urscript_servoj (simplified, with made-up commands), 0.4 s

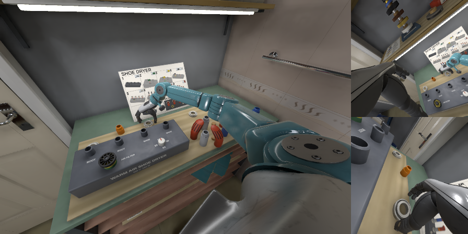R joints 73 43 -61 68 86 -59 -29, 626 -274 40, 0 0 -100, 71 70 0, 72, tips 15 3 124, 21 90 125, 4 90 125. L joints 155 -13 -76 42 -84 110 -121, 402 -79 548, 0 0 -100, -100 0 0, 96, tips 15 12 123, 21 -106 124, 4 -106 125. Torso joints 279. Base. Camera 143 -57 493, 57 -51 -64, -67 -74 0
right: servoj([1.2655, 0.7548, -1.0709, 1.1928, 1.5057, -1.0288, -0.5110])
right: rq_move(63)
right: set_thumb([0.015, 0.003, 0.124])
right: set_index([0.021, 0.090, 0.125])
right: set_middle([0.004, 0.090, 0.125])
left: servoj([2.7016, -0.2311, -1.3341, 0.7339, -1.4598, 1.9147, -2.1181])
left: rq_move(0)
left: set_thumb([0.015, 0.012, 0.123])
left: set_index([0.021, -0.106, 0.124])
left: set_middle([0.004, -0.106, 0.125])
set_torso([0.279])
set_base([0.000, 0.000, 0.0000])

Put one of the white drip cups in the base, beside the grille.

right: servoj([1.2397, 0.7458, -1.0714, 1.1758, 1.5047, -1.0017, -0.5309])
right: rq_move(107)
right: set_thumb([0.015, 0.012, 0.124])
right: set_index([0.021, 0.081, 0.125])
right: set_middle([0.004, 0.082, 0.125])
left: servoj([2.7012, -0.2305, -1.3341, 0.7351, -1.4596, 1.9146, -2.1173])
